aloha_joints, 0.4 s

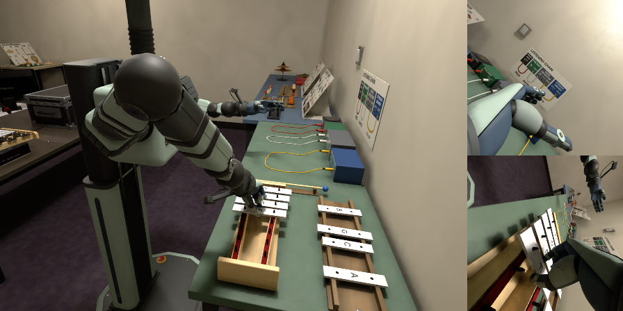R joints 132 38 20 133 -4 9 -118, 412 -108 65, 44 2 -90, -1 100 2, 15, tips 13 21 105, 12 60 105, 6 37 55, -9 35 49. L joints 117 129 44 142 -14 5 -27, 403 329 249, 68 -72 15, -72 -69 -4, 81, tips 13 10 103, 18 -89 104, 3 -89 105, -11 -90 102. Torso joints 655. Base. Camera 458 -742 528, -17 89 -43, 98 20 2
[2.035, 2.249, 0.769, 2.480, -0.244, 0.087, -0.471, 1.00, 0.013, 0.010, 0.103, 0.018, -0.089, 0.104, 0.003, -0.089, 0.105, -0.011, -0.090, 0.102, 2.313, 0.661, 0.347, 2.324, -0.076, 0.160, -2.057, 0.19, 0.013, 0.021, 0.105, 0.012, 0.060, 0.105, 0.006, 0.037, 0.055, -0.009, 0.035, 0.049, 0.655, 0.000, 0.000, 0.000]

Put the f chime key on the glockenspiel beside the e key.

[2.037, 2.246, 0.766, 2.478, -0.245, 0.089, -0.471, 1.00, 0.013, 0.010, 0.103, 0.018, -0.089, 0.104, 0.003, -0.089, 0.105, -0.011, -0.090, 0.102, 2.371, 0.612, 0.387, 2.187, -0.046, 0.008, -1.944, 0.24, 0.013, 0.016, 0.105, 0.013, 0.062, 0.106, 0.006, 0.037, 0.057, -0.009, 0.035, 0.050, 0.655, 0.000, 0.000, 0.000]
